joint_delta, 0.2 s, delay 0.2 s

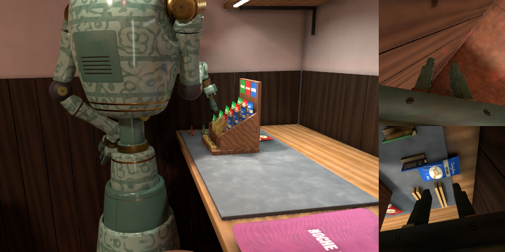R joints 15 -6 -15 94 20 -124 -70, 449 -185 930, 22 -30 -93, 83 56 1, 36. L joints -19 13 -34 77 -13 -86 42, 144 290 695, 16 58 -80, -57 -61 -55, 26. Torso joints 474. Base. Camera -957 -702 1179, 88 41 -22, 42 -91 -2

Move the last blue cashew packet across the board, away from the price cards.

R499508524488528544585500 L500500500500500500500500 B500500500
